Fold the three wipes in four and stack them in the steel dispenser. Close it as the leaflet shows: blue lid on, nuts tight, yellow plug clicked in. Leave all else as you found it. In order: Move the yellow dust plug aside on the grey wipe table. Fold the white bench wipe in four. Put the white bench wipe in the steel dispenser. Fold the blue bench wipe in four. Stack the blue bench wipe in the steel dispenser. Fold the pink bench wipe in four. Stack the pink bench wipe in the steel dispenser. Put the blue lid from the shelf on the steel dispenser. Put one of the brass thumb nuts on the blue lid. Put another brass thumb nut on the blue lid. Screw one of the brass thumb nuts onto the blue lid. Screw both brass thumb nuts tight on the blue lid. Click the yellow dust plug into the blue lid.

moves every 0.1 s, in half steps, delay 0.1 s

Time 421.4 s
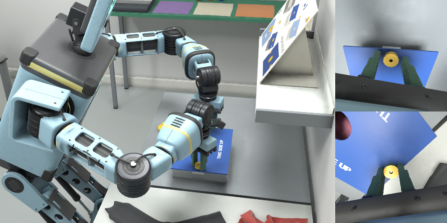C532 R516741542500600500570500429027e468699483 L528740598500600500598500483043e498681670

L500500500500402500500
L500500500500402500500
L500500500500402500500
L500500500499402502500
L500500500500430500500
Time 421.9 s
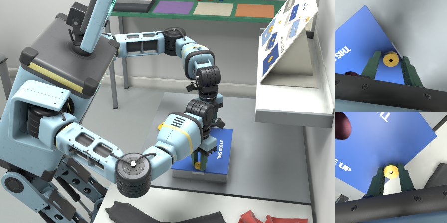C532 R516741542500600500570500429027e468699483 L528740598500600500579500561043e498681670

L500500500500470500500
hold
hold
hold
L500500500500502500495
hold
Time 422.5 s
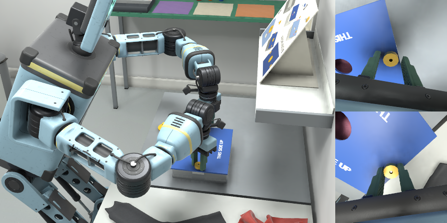C532 R516741542500600500570500429027e468699483 L528740598500600500563500578043e498682670

L501500498500500500495
L499500498500500500495
L498500499
L500500500500500500495
hold
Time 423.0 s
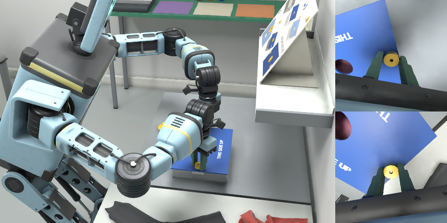C532 R516741542500600500570500429027e468699483 L528740598500600500564500577029e498682670

L500500500500500500495
hold
L500500500500500500495
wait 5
L500500500500510500500
L500500500500540500500
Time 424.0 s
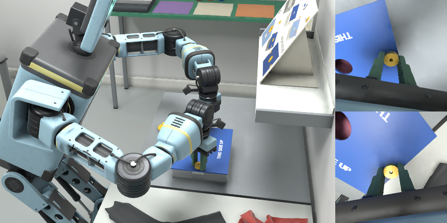C532 R516741542500600500570500429027e468699483 L528740598500600500566500575027e498682670

L500500500500566500500
L500500500500576500500
L500500500500578500500
L500500500500580500500
L499500502501580498500
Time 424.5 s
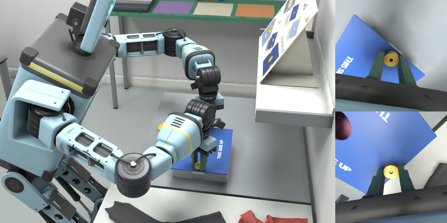C532 R516741542500600500570500429027e468699483 L528740598500600500599500516027e498682670

L499500502501578498500
L499500502500578500500
L500500500500578500500
L500500500500578500500
L500500500500580500500
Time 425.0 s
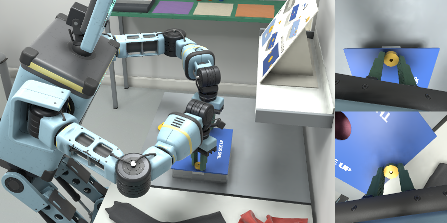C532 R516741542500600500570500429027e468699483 L528740598500600500587500451027e498683670

L500500500500580500500
L500500500498578499500
L500500500498578499500
L500500500500580500500
L500500500500580500500
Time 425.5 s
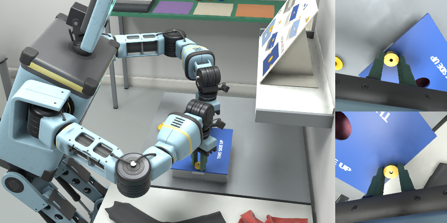C532 R516741542500600500570500429027e468699483 L527740598499600500531500405027e498683670

L500500500498578499500
L500500500498578499500
L500500500500578500500
L500500500500578500500
L500500500498570499500
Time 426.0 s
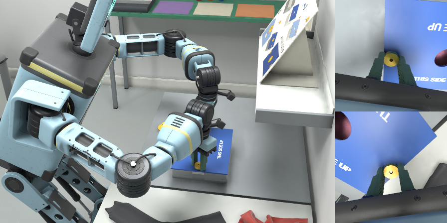C532 R516741542500600500570500429027e468699483 L528740598500600501458500409027e498683670

L500500500500540500500
L500500500500512500500
hold
hold
L500500500500500500516
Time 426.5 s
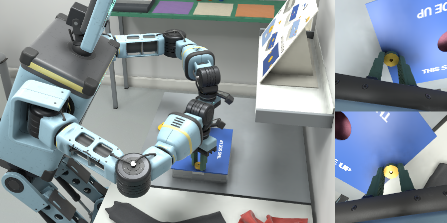C532 R516741542500600500570500429027e468699483 L528740598500600500437500423027e498683670

hold
hold
hold
hold
L500500500500488500500
L500500500500450500500
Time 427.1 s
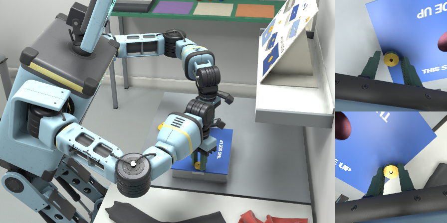C532 R516741542500600500570500429027e468699483 L528740598500600500437500422043e498683670

L500500500500416500500
L500500500500404500500
L501500498500402500500
L501500498500402500500
L500500500499402502500
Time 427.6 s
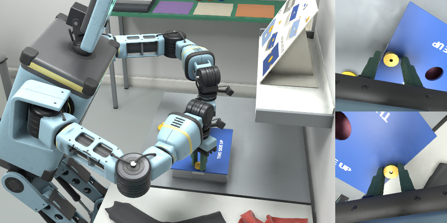C532 R516741542500600500570500429027e468699483 L528740598500600500512500401043e498684670

L499500502499400502500
L500500500500400500500
L500500500500402500500
L500500500500402500500
L500500500500402500500
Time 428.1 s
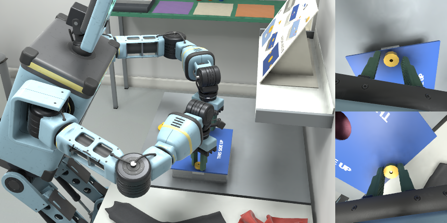C532 R516741542500600500570500429027e468699483 L528740598500600500587500451043e498685670

L501500498500402500500
L501500498500402500500
L500500500500402500500
L500500500500400500500
L500500500500400500500
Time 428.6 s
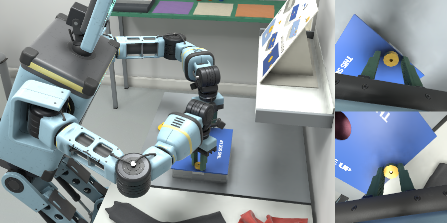C532 R516741542500600500570500429027e468699483 L528740598500600499591500541043e498687670

L500500500500420500500
L500500500500460500500
hold
hold
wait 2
L500500500500500500495
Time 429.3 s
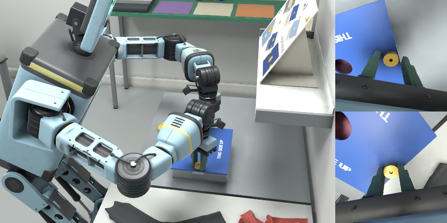C532 R516741542500600500570500429027e468699483 L528740598501600500564500577043e498688670

hold
L500500500500500500495
L500500500500500500495
hold
L500500500500500500495
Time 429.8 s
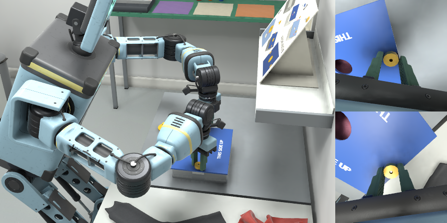C532 R516741542500600500570500429027e468699483 L528740598501600500564500577033e498688670

hold
L500500500500500500495
hold
L500500500500500500495
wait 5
L500500500500514500500
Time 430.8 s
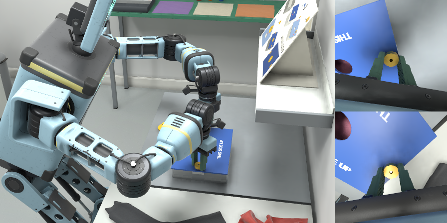C532 R516741542500600500570500429027e468699483 L528740598501600500564500577027e498688670

L500500500500546500500
L500500500500570500500
L500500500500578500500
L500500500500578500500
L500500500500578500500
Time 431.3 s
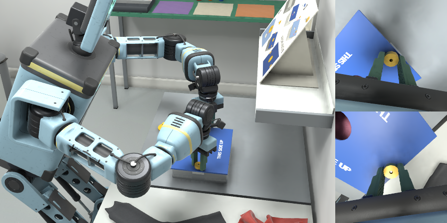C532 R516741542500600500570500429027e468699483 L528740598500600499596500528027e498687670

L500500500500580500500
L500500500500580500500
L500500500500578500500
L500500500501578498500
L500500500501580498500
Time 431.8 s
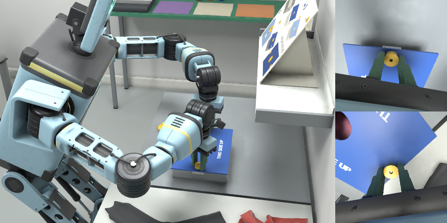C532 R516741542500600500570500429027e468699483 L528740598500600500592500462027e498687670

L500500500500580500500
L500500500500578500500
L500500500500578500500
L500500500500578500500
L500500500500580500500
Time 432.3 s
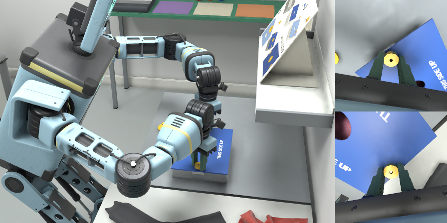C532 R516741542500600500570500429027e468699483 L528740598499600500542500409027e498687670

L500500500500580500500
L500500500498578499500
L500500500498578499500
L500500500500578500500
L500500500500578500500
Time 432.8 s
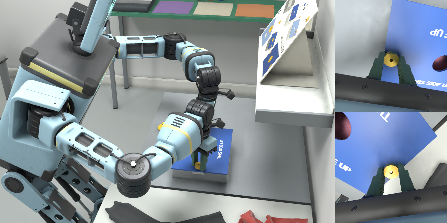C532 R516741542500600500570500429027e468699483 L528740598499600500469500405027e498686670

L500500500500564500500
L500500500500534500500
hold
hold
L500500500500500500516
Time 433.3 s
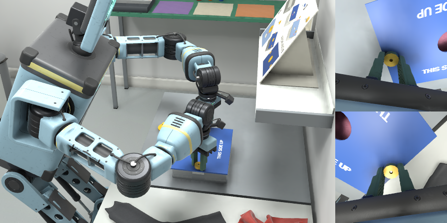C532 R516741542500600500570500429027e468699483 L528740598500600501436500423027e498686670

hold
hold
hold
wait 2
L500500500500482500500
L500500500500442500500
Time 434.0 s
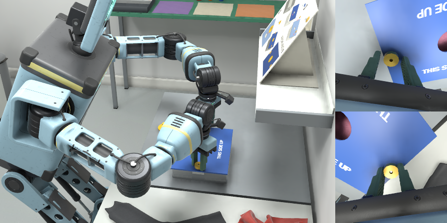C532 R516741542500600500570500429027e468699483 L528740598500600501438500422043e498686670

L500500500500412500500
L500500500500402500500
L500500500500402500500
L501500498500402500500
L501500498500402500500
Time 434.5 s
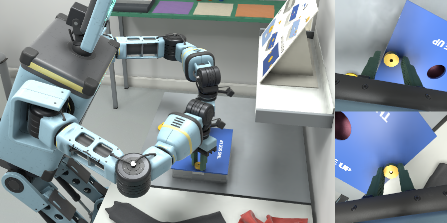C532 R516741542500600500570500429027e468699483 L528740598499600500506500400043e498687670

L500500500500402500500
L500500500500400500500
L500500500499400502500
L500500500499402502500
L500500500500402500500
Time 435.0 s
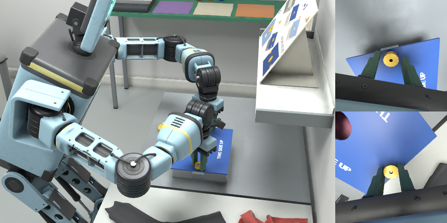C532 R516741542500600500570500429027e468699483 L528740598499600500584500446043e498689670

L500500500501402498500
L500500500500402500500
L500500500500402500500
L500500500500400500500
L499500498500402500500
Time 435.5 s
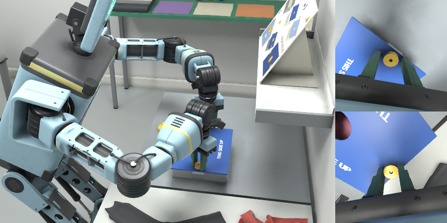C532 R516741542500600500570500429027e468699483 L528740598500600499594500535043e498691670

L501500498500428500500
L500500500500468500500
L500500500500492500500
hold
hold
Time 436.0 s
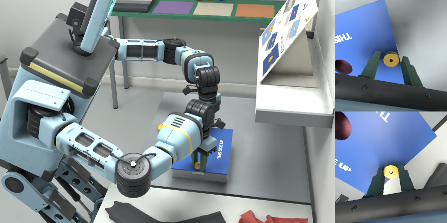C532 R516741542500600500570500429027e468699483 L528740598501600499563500577043e498692670

L500500500500500500495
hold
L500500500500500500495
hold
L500500500500502500495
